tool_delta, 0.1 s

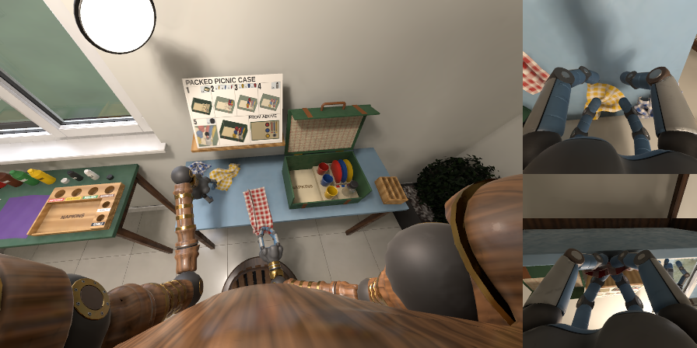R 25 1012 272, -21 10 97, -71 -70 -8, 10, tips 0 -18 176, 14 0 174, -1 12 173, -7 -1 170. L -311 888 446, 7 97 22, -80 18 -57, 60, tips 0 39 179, 40 0 179, 0 -40 179, -40 0 179. Base. Camera 1005, 0 84 54, 100 0 0

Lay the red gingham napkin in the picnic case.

R500500500500500500490t500511495i489499495m501490494r505501498 L500500500500500500501t500500500i500500500m500500500r500500500 B500500500
